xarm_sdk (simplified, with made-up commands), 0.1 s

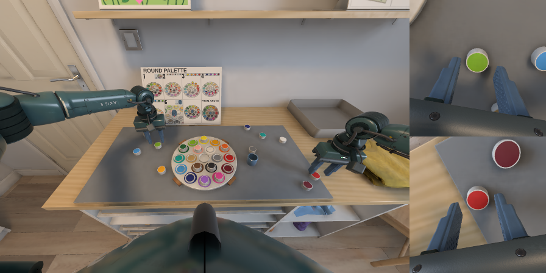R 386 -417 878, -1 0 -100, 17 99 0, 42. L 545 217 878, -1 1 -100, -18 98 1, 42. Base. Head 0 43. Camera 112 0 1307, 73 0 -68, 0 -100 0
right.set_servo_cartesian([386.5, -416.6, 877.8, 179.9, -0.7, 170.3])
right.set_gripper_position(323)
left.set_servo_cartesian([545.1, 216.5, 878.1, 179.4, -0.4, -169.9])
left.set_gripper_position(323)
base.move(0.0, 0.0, 0.0)
head.move(0.0, 43.2)

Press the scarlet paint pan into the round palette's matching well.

right.set_servo_cartesian([386.3, -416.6, 877.3, 180.0, -0.7, 170.3])
left.set_servo_cartesian([545.1, 216.5, 878.0, 179.3, -0.4, -169.9])
head.move(-0.2, 43.1)
